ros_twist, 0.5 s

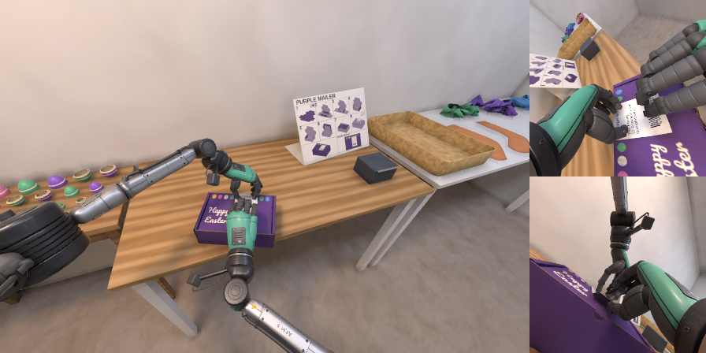R 491 70 108, 86 -6 -50, 50 10 86, 27, tips 15 23 125, 21 64 125, 3 65 125, -12 65 121, -27 66 109. L 573 61 90, 0 0 -100, -26 97 0, 33, tips 15 -23 124, 21 -72 125, 4 -70 125, -13 -73 121, -28 -75 109. Base. Head 0 35. Camera 127 0 561, 76 0 -65, 0 -100 0

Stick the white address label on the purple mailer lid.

right_twist: {linear: {x: -0.085, y: 0.006, z: 0.010}, angular: {x: 0.00, y: 0.00, z: 0.00}}
right_gripper: {position: 0.021}
right_thumb: {thumb_x: -0.001, thumb_y: 0.009, thumb_z: 0.000}
right_index: {index_x: 0.000, index_y: 0.000, index_z: 0.000}
right_middle: {middle_x: 0.000, middle_y: 0.000, middle_z: 0.000}
right_ring: {ring_x: 0.000, ring_y: 0.000, ring_z: 0.000}
right_little: {little_x: 0.000, little_y: 0.000, little_z: 0.000}
left_twist: {linear: {x: 0.000, y: 0.000, z: 0.001}, angular: {x: 0.00, y: 0.00, z: 0.00}}
left_gripper: {position: 0.035}
left_thumb: {thumb_x: 0.001, thumb_y: 0.005, thumb_z: 0.000}
left_index: {index_x: 0.000, index_y: -0.002, index_z: 0.001}
left_middle: {middle_x: 0.001, middle_y: 0.000, middle_z: -0.002}
left_ring: {ring_x: 0.000, ring_y: 0.000, ring_z: 0.000}
left_little: {little_x: 0.000, little_y: 0.000, little_z: 0.000}
cmd_vel: {linear: {x: 0.000, y: 0.000}, angular: {z: 0.000}}
head: {pan: 0.00, tilt: 0.00}
